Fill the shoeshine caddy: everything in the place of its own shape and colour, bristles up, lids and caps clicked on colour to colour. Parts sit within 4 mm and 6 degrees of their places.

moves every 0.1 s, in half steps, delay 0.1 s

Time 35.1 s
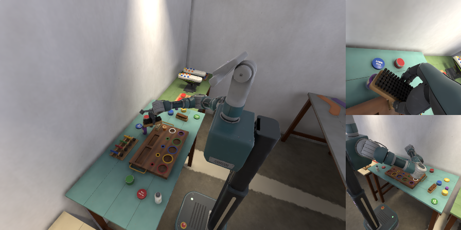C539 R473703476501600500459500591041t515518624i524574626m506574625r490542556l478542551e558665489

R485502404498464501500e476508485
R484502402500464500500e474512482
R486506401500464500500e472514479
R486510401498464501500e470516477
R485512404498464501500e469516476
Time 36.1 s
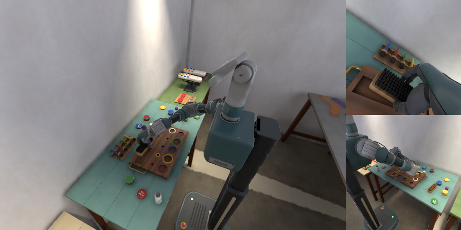C539 R464712425501600500411501546041t515518624i524574626m506574625r490542556l478542551e542673476

R500528480500486500500
R500508493
hold
hold
R494504495500500503500
R488510491
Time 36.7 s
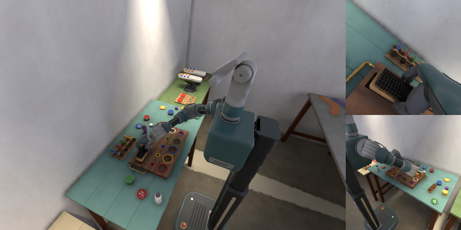C539 R464717422501600500408501538041t515518624i524574626m506574625r490542556l478542551e543675474

R491512492
R496512495
R502512499
R502512499
R502514499
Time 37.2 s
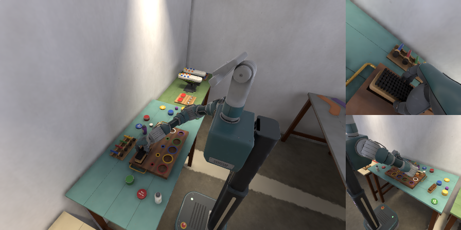C539 R462720421500600500407500538041t515518624i524574626m506574625r490542556l478542551e542677473

R500514497
R500514497
R500514497
hold
R502502499
